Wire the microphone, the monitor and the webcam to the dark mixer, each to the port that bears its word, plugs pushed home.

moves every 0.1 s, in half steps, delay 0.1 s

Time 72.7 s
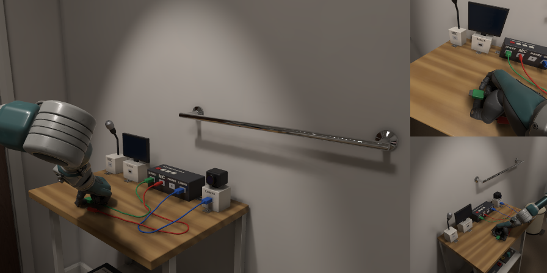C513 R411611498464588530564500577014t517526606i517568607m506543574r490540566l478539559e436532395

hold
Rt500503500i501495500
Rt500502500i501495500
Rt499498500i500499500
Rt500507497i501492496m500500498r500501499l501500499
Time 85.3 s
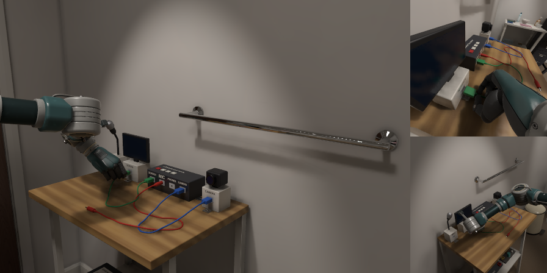C513 R426605538531588535575500434000t518537606i519554608m507544566r490541559l479540553e419537467

R503496506502502500500i500498500m500500502r500500502l500500502
R506494511502504500500m500500502
R507494517500508500500i500499500m500500503r500500502l501499502
R514494522500510500500t501500500r500500502
R519496525502510500500m500500502r500500502l501499502
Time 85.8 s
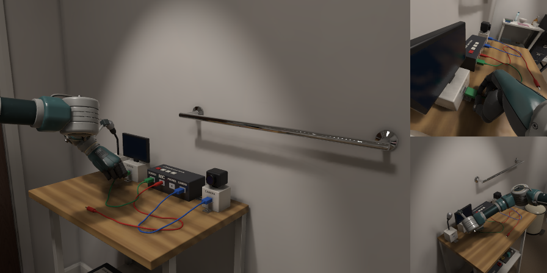C513 R427605539532589534573500431000t517537606i519555608m507544569r490541561l479540556e418538468

R523496526502510498500t501499500
R523494526t501500500i501496499
Rt501502500i501495499m500500499r500500499l500501499
Rt501505499i501492498m500500497r500500497l500500498
Rt502507497i502490496
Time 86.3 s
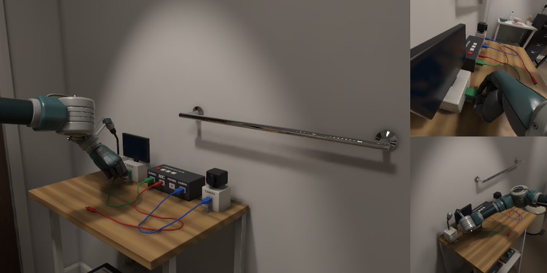C513 R427604540534588532569499427000t517538605i519555607m507544570r490541563l479540557e415538471

R515500517t501505498i501492497l500500499
R510500510t501502499i501497499m500500501r500500501l500500501
R502500502500502500500t500499500i500501500m500500502r500500502
R500500500t500498500
R500496500t500497500i500502500
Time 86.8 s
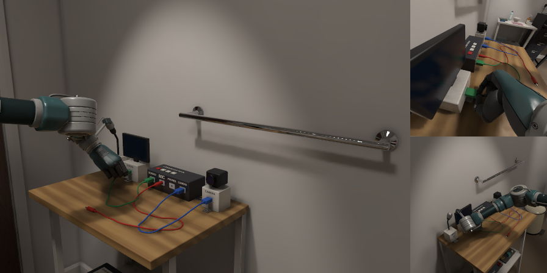C513 R427604540535588532568500427000t517538605i519556606m507544569r490541562l479539556e416538470

R493476493t500496501i499503501
R487456482502498500500t500494501i499505501e518468488
R479454463500488500500t500496501i499505501m500500501r500500501l500500501e533454469
R478464447500476500500t501498501m500500502r500500502l500500502e541456458
R486482446498468500500t501499501e546470441
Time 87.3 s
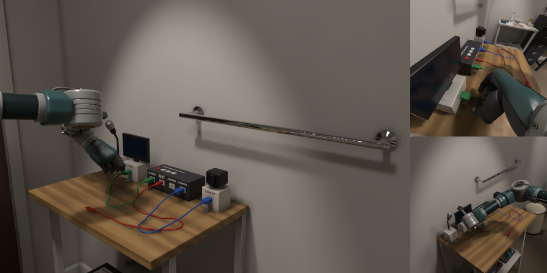C513 R425597536533588534572500431006t516532605i518561607m507544570r490541563l478539557e420532468

R495494450498462500500m499500502r500500502
R500498457500460500500m499500502l501500501
R498500458500460500500r500500502
R498500458500460500500m500500502
R501498459500458500500
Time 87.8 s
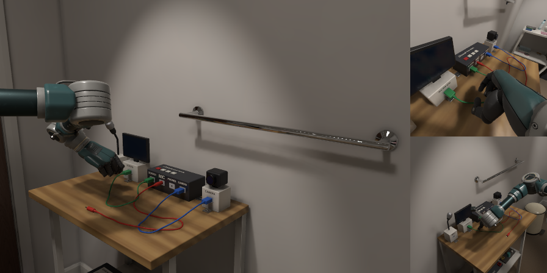C513 R423596524519588543591500459007t517531606i518563608m506543573r490541566l479539559e430526451

R501498461500458500500
R501498461500460500500
R499498464500460500500
R501500463500460500500e516502412
R501500463500460498500e512498412
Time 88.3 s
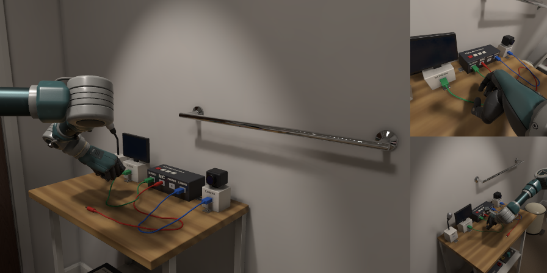C513 R423596514503588547600500495007t517531606i518563608m506543574r490541566l479539559e437523432

R501498463500460498500e509496407
R500496465500458500500
R500500465498458500500
R502500465500460500500
R502500465500460500500
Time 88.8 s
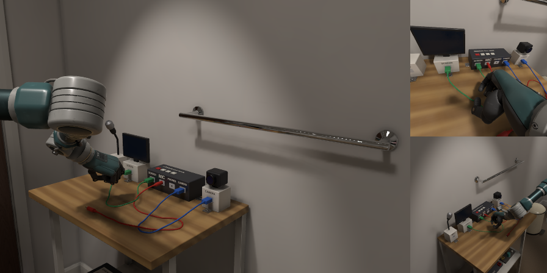C513 R423596505486589544595500531007t517531606i518563608m506543574r490541566l479539559e439522409

R499500464500460500500
R499502460500458500500e478508415
R499506451500458500500e476510413
R501512441498460500500e470508416
R499520431500462500500
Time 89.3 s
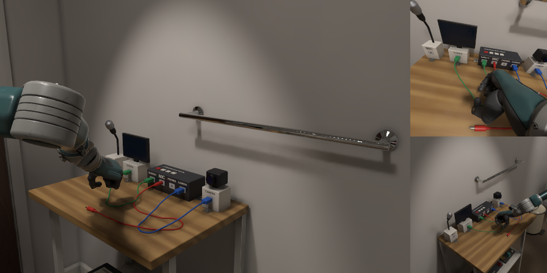C513 R423597494471588536578500563007t517531606i518563608m506543574r490541566l479539559e435523388

R498528425500466500500
R498526433500474500500
R497518450500482500500
R497510474500490500500
hold
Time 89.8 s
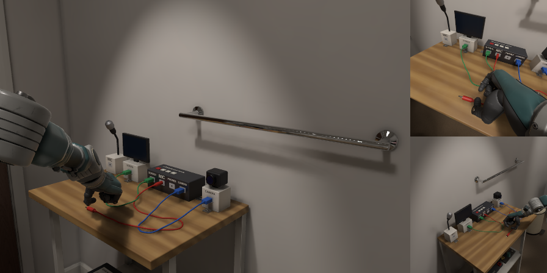C513 R423602478463588529561500579007t517531606i518563608m506543574r490541566l479539559e427524370

hold
R496500501
hold
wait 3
R483508507500498500500
R472516515500496500500
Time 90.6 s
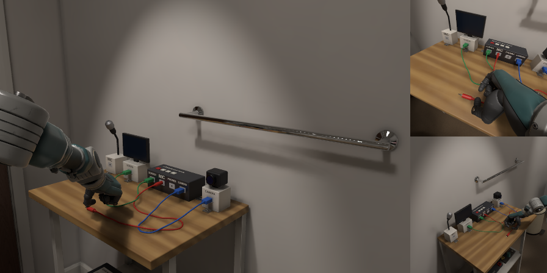C513 R423602477463588529561500579007t517531606i518563608m506543574r490541566l479539559e426524370

R465524521
R469526518500498498500
R478528510
R491524504500498500500
R496520501
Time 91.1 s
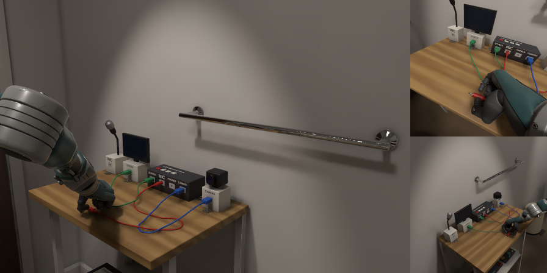C513 R417609481462588527559500581007t517531606i518563608m506543574r490541566l479539559e431525377

R498514500
R496508501
R498502500
hold
hold
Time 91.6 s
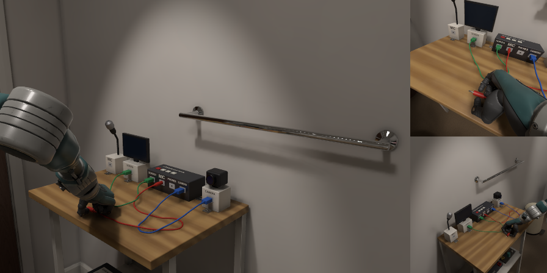C513 R417611481462588527558500581007t517531606i518563608m506543574r490541566l479539559e431526379

Rt500505500i500495500
hold
hold
Rt500500501i500498500
Rt500500499i500497499m500500499r500500499
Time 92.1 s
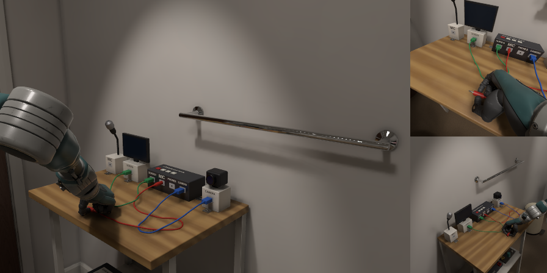C513 R417611481462588527558500581001t518535606i518559608m506543574r490541566l479539559e432526379

Rt500504497i501493497m500500497r500500497l500500498
Rt501508495i502491495
Rt501506497i501494497m500500497r499500497l501500497
Rt501504499i501496499m500500497r499500497
Rt500503499i500497499m500500497l501500498
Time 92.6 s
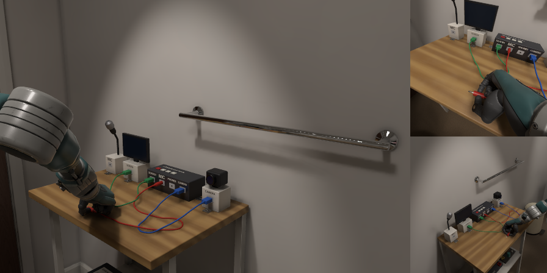C513 R417612481462588527558500581000t518536605i519557607m506543571r490541563l479539557e432526379

Rm500500497r500500497l500500498
Rt500504498i501495498m500500497l500500498
Ri500496499m500500497r500501497l500500498
R500490502500502500500i501496498m500500497r500501497l500501498
R506474511500504500500l500501498
R520462529500508500500m500501498r500501498
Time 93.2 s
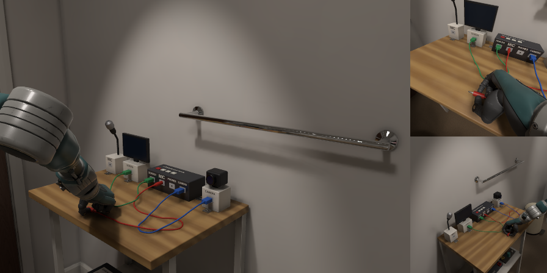C513 R417611481462588527559500581000t518535605i518557608m506543565r490541558l479540553e431526379

R535458548500514498500t500503499l500501499
R538462562500524498500m500501499r500501499
R527468566500532500500r500501499l500501499
R506476564500536500500t501504498e518512556
R491486559500538500500
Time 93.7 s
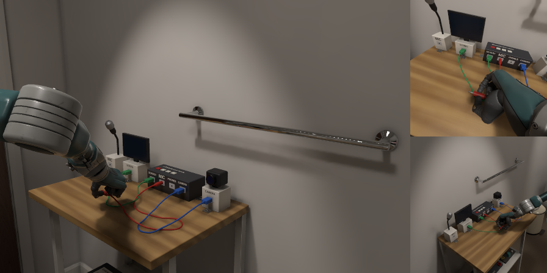C513 R425602494467588533571501571001t517535606i519557607m506545563r490542556l478541551e434525386

R479492553502540498500
R473496550502540498500
R468498549502540500500
R468498547500540500500
R470498546500540500500
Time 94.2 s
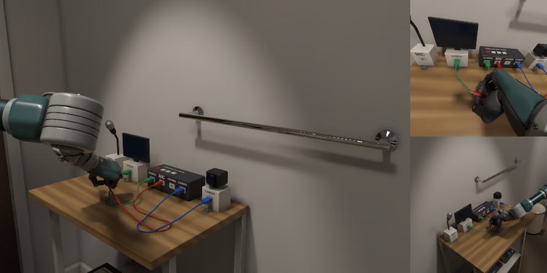C513 R421600508480588542591500542001t518535606i519557607m506545563r490543556l478542551e438530406

R470500546500538498500
R470500546500538498500
R470500548500540500500
R470498548500540500500
R470500548500538500500
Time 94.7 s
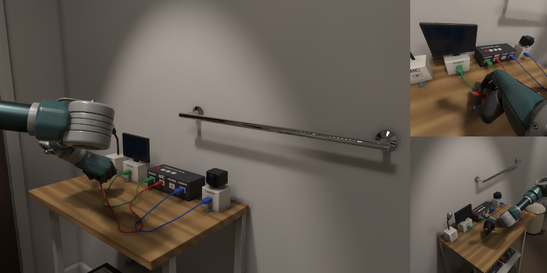C513 R414600521496589546600500509001t518535606i519557607m506545563r490543556l478542551e436536431

R470498548500538498500
R468500547500538498500e456512594
R468500549500538500500e452502592
R470500548500538500500e448490591
R469500553500538500500e440484593
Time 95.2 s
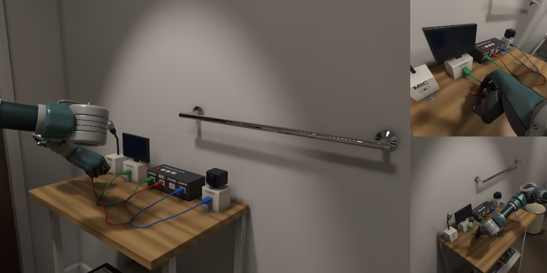C513 R408600533512589545597500475001t518535605i519557607m506545563r490543556l478542551e426540456

R470502556500538498500e432480592
R471508564500538498500e421492588
R475514572500536500500e413508579
R478516567500530500500
R484514554500520500500
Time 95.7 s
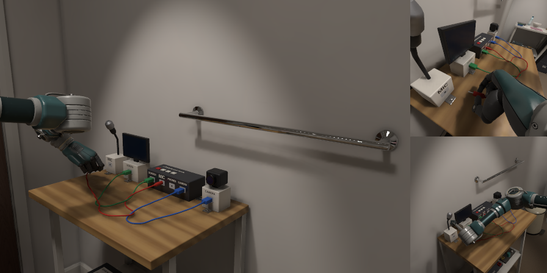C513 R401602549527589538583499444001t518535605i519557607m506545563r490543556l478542551e407538479

R490508532502512500500t501506498i501495497
R496502513t501505499i500496498
Rt501503499
hold
hold
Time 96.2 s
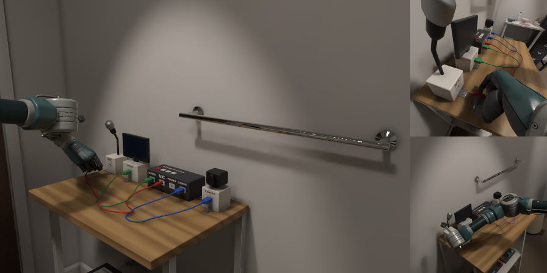C513 R399604557531588536576500435000t518535606i518557608m506545563r490543556l478542551e397540485

hold
hold
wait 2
R506498509496506503500
R515496517493510505500
R516496519493510505500
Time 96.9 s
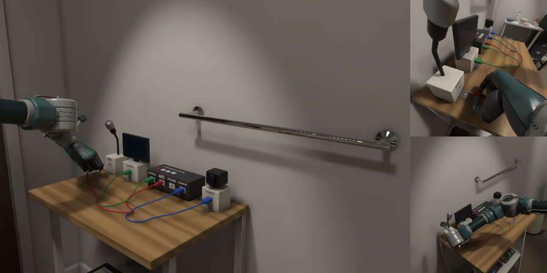C513 R401604558530589534575500433001t518535606i518557607m506545563r490543556l478542551e397540486

R513496516494508503500
R510498512
R508498511500502500500
R508498509
R508498509
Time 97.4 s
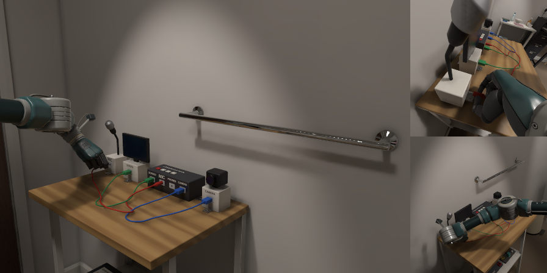C513 R404604562530591529571499430001t518535606i518557607m506545563r490543556l478542551e391540489

hold
hold
Rt501505498
Rt501506497i501495497
Rt502509496i502492496
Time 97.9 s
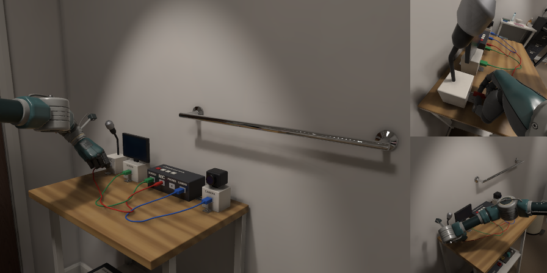C513 R405604562530591529571499430001t518535606i518557607m506545563r490543556l478542551e390540489

Rt502514492i503486492m500500501r500500501l501500501
Rt503521487i504481487
R503498504r499500500
R505498507500502500500t503518490i504483489m500501499r499501499l500500499
R508498509t503517490
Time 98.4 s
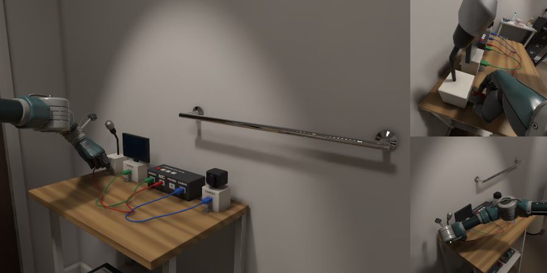C513 R405604563530591529571499430000t517536605i518557608m506545564r490542557l479542552e390540489

R508498509500504500500t504519488i505481487
Rt504521486i505479485
R505498503
hold
Rt505521487
Rt504516491i504484490
R502498502t501506497i501494497
R500500502t500499500i500501500
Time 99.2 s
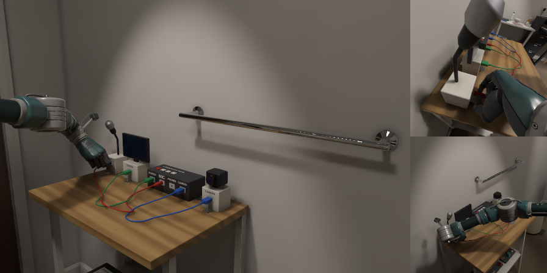C513 R406604564530591529570499429000t517537606i518557608m506546563r489543556l478542551e387540490

Rt500498500
R502500500t501497500i500502500
R499498496498500500500t501497501i500502500
R497498494t500496500i499503500
R489500486504494497500i500504500m500500501r500499501l500500501
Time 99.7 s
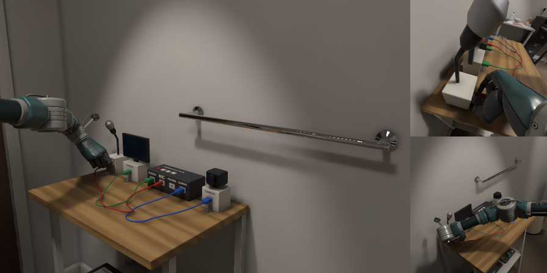C513 R407604564530591529570499429004t517534606i518560608m506546563r489543556l478542551e387540491

R481502477507490495500t500499500i500502500m500499505r500498503l500499504
R479502473507488495500t501500501m500498507r501497505l501497504
R480500477505490495500t501500501m500498508r500499506l500499504
R487500484504494497500m500500506r500499504l500500502
Rm500500504l501500502
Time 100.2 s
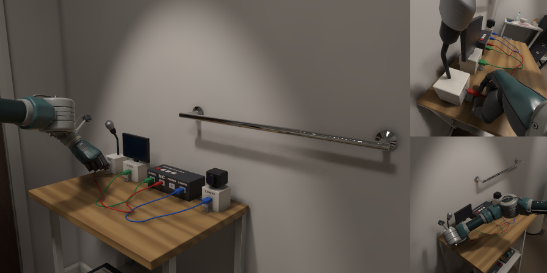C513 R403605560531589535575499434007t517531606i518563608m506544570r490540561l478539555e395540487

Rr500500502l501500502
Rr500500502
Rt500503500i500497500m500500501r500500503l500500503
Rt500505500i500495500
R496498499i501495500
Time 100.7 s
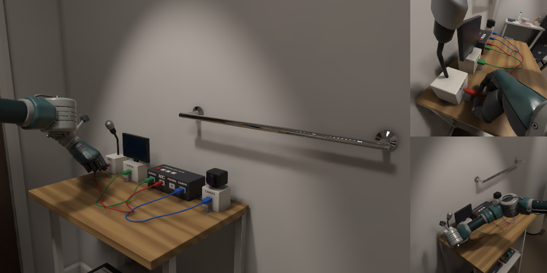C513 R403605559531588535576500435005t518533607i518562608m506543574r490540565l478540559e396540486

Ri501494500
Ri501494500
Rt500501500i500494500
Rt500502500i500500499
Rt500499500i500498499
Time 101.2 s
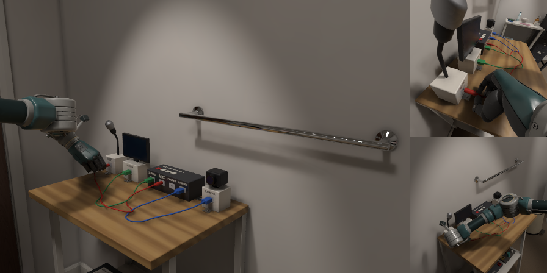C513 R402605559531588535576500435000t518536607i519554609m506543574r490540566l478539559e396540486

Rt501509494i502489493m500500498r500500498l501500499
Rt502518487i504480486m500500497r500500497l501500497
Rt504524482i505476480m500500497
Rm500500497r500500497
Rt504522485i505478483m500500497r500500497l501500498
